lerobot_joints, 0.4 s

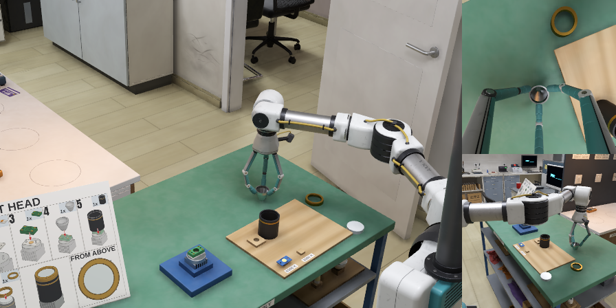R joints 99 35 -95 64 94 -89 -98, 742 -314 44, 0 -1 -100, -60 80 0, 39, tips 0 -26 199, 22 13 199, -23 13 199. Torso joints 290. Base. Camera -357 993 1170, 59 -62 -51, -71 -71 4
{"j1.pos": 99.5, "j2.pos": 34.8, "j3.pos": -95.4, "j4.pos": 64.2, "j5.pos": 94.0, "j6.pos": -89.3, "j7.pos": -97.6, "grip.pos": 23, "thumb_x.pos": 0.0, "thumb_y.pos": -26.0, "thumb_z.pos": 199.0, "index_x.pos": 22.4, "index_y.pos": 12.9, "index_z.pos": 199.4, "middle_x.pos": -22.9, "middle_y.pos": 13.3, "middle_z.pos": 199.3, "t1.pos": 290.2, "forward.pos": 0.0, "left.pos": 0.0, "turn_left.pos": 0.0}

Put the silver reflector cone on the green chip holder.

{"j1.pos": 103.5, "j2.pos": 34.1, "j3.pos": -96.2, "j4.pos": 70.4, "j5.pos": 97.2, "j6.pos": -91.2, "j7.pos": -90.8, "grip.pos": 14, "thumb_x.pos": 0.0, "thumb_y.pos": -21.3, "thumb_z.pos": 198.0, "index_x.pos": 15.6, "index_y.pos": 9.0, "index_z.pos": 197.4, "middle_x.pos": -16.1, "middle_y.pos": 9.3, "middle_z.pos": 197.2, "t1.pos": 288.9, "forward.pos": 0.0, "left.pos": 0.0, "turn_left.pos": 0.0}
